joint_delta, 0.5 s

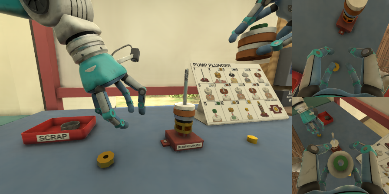R joints 85 86 -56 119 -56 51 -63, 441 -176 262, 27 71 -64, 52 -67 -53, 67, tips 0 -37 123, 37 0 123, 0 43 123, -43 0 123. L joints 102 61 -86 134 -97 54 9, 374 82 103, 23 -39 -89, -4 -92 39, 47, tips 0 33 122, 28 0 122, 0 -28 122, -28 0 122. Torso joints 332. Base. Head 8 10. Camera 170 13 179, 98 14 -17, 14 -99 0

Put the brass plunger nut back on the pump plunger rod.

R594341428487348466693485t500500500i500500500m500459484r540500485 L530438465441626626571503t500498500i503500501m500496501r496500501 B500500500
